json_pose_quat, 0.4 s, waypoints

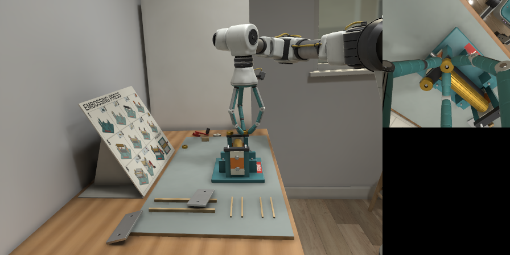R 378 -302 119, 1 0 -100, -8 100 0, 15, tips 0 -14 199, 13 7 199, -12 7 199. Base. Camera 556 721 379, -1 -97 -23, -100 2 -6
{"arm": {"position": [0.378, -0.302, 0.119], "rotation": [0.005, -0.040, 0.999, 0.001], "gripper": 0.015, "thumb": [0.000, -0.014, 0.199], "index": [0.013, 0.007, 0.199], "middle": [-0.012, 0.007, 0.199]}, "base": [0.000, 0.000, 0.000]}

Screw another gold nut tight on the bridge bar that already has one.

{"arm": {"position": [0.377, -0.302, 0.120], "rotation": [0.001, 0.251, 0.968, 0.000], "gripper": 0.016, "thumb": [0.000, -0.015, 0.199], "index": [0.014, 0.008, 0.199], "middle": [-0.013, 0.007, 0.199]}}
